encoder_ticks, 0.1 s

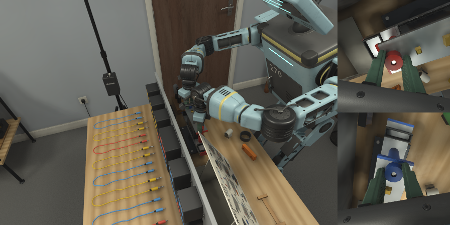R joints 98 24 -78 86 -103 96 123, 535 -113 177, 0 -1 -100, -89 -46 0, 27. L joints 108 17 -92 81 87 -86 -151, 536 57 175, 1 0 -100, -58 -82 0, 27. Torso joints 451. Base. Camera 790 719 937, -12 -73 -68, -96 25 -9
3165,2325,1157,3031,881,3136,3448,27,3272,2244,997,2975,3034,1074,333,27,451,0,0,2048

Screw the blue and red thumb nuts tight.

3166,2328,1156,3034,884,3131,3385,42,3267,2246,1005,2977,3028,1068,398,37,451,0,0,2048
